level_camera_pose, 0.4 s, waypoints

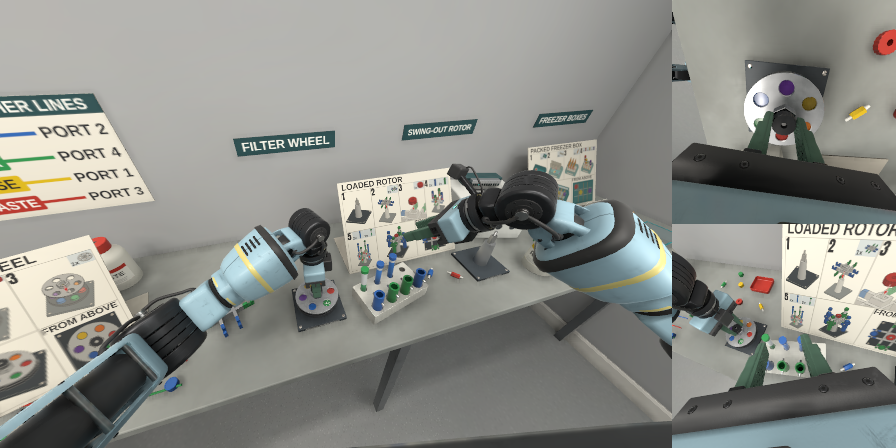R 183 324 398, -51 70 50, 70 0 72, 46. L -54 511 381, 2 100 0, -14 0 99, 30. Base. Camera 593, 0 61 79, 100 0 0
R546581349449570550570500572046 L487628345502600500486500599030 B500500500

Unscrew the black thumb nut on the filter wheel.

L487628345502600500485500599045
